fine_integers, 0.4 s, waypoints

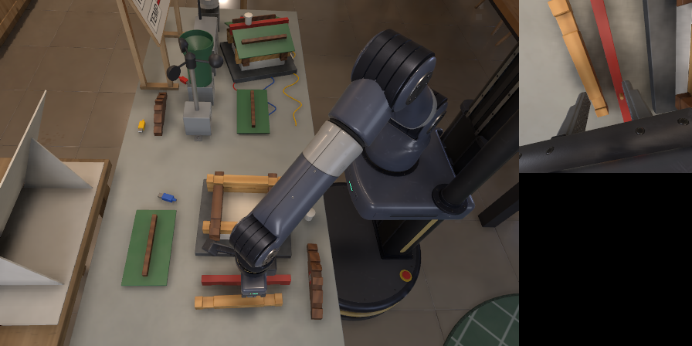R 457 354 81, 0 -2 -100, 1 -100 2, 47. Base. Camera 485 591 839, -6 -57 -82, -100 3 5
45670,35445,8085,31260,197,-6,4748,0,0,0

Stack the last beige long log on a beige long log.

45824,38045,5892,31322,334,52,4748,-11,-2,0
